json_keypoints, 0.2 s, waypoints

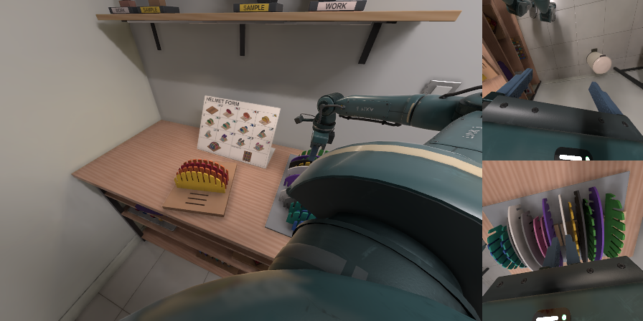R 252 -615 174, 0 1 -100, 39 -92 -1, 13. L 270 330 458, 1 0 -100, 0 100 0, 110. Base. Head -45 41. Camera 89 -60 585, 54 -54 -65, -71 -71 0
{"right": {"points": [251.7, -615.7, 294.0, 245.1, -599.9, 174.1, 257.9, -630.2, 173.9]}, "left": {"points": [269.6, 330.0, 578.0, 270.4, 395.3, 458.1, 270.5, 265.3, 457.9]}, "base": [0.0, 0.0, 0.000], "head": [-0.784, 0.707]}

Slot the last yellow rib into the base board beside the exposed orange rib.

{"right": {"points": [223.6, -650.4, 291.8, 216.7, -635.1, 171.9, 228.8, -665.6, 171.8]}, "left": {"points": [269.8, 330.1, 578.0, 270.6, 395.4, 458.1, 270.7, 265.4, 457.9]}}
